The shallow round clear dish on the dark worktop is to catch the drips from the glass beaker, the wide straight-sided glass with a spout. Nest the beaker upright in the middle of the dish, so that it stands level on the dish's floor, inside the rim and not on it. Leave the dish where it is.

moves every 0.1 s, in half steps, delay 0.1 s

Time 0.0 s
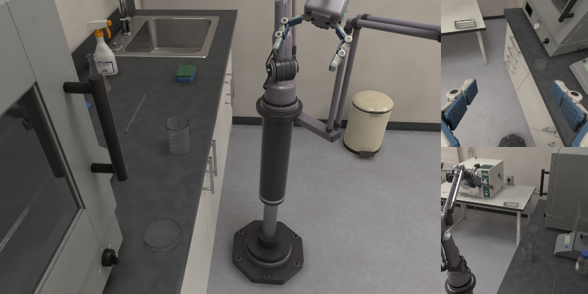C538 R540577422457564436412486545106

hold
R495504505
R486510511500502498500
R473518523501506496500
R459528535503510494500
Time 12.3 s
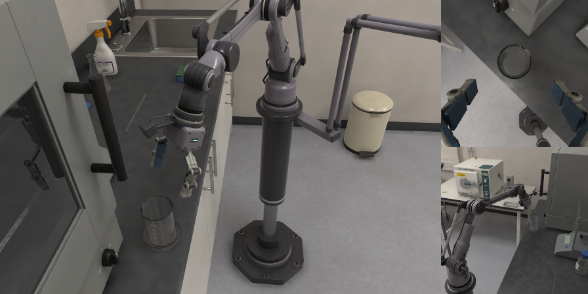C538 R469632394468591475439500579106

R502490502
hold
hold
hold
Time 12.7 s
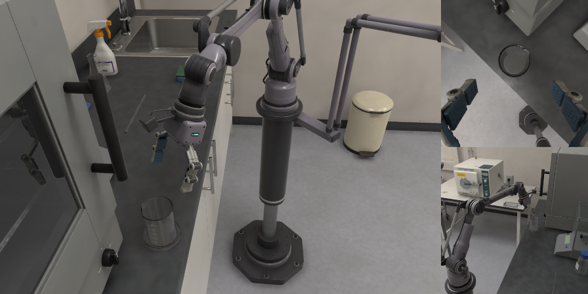C538 R469629394468591475439500579106

hold
hold
hold
hold
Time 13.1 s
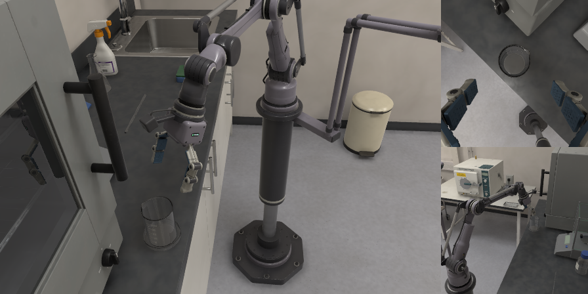C538 R469630394468591475439500579106

hold
hold
hold
hold
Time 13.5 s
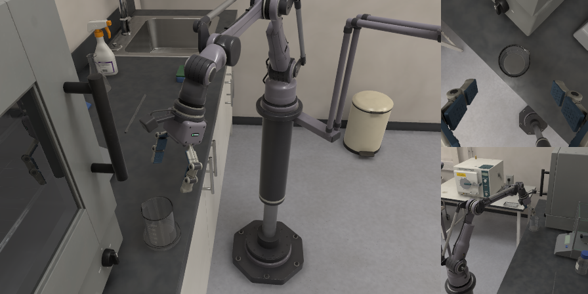C538 R469630394468591475439500579106

done
